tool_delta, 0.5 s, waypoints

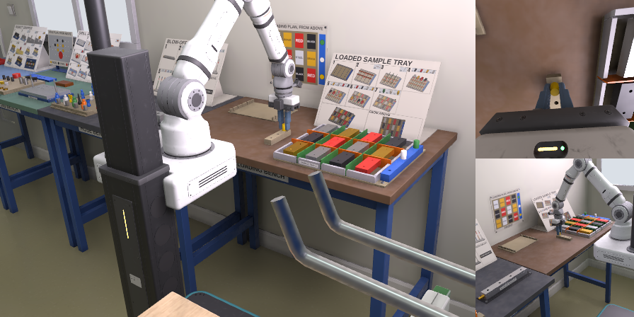R 140 633 1753, 0 100 0, 77 0 -63, 17. Base. Camera 673, -2 40 92, 100 6 0

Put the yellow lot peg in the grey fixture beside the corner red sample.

R493523450500500500483
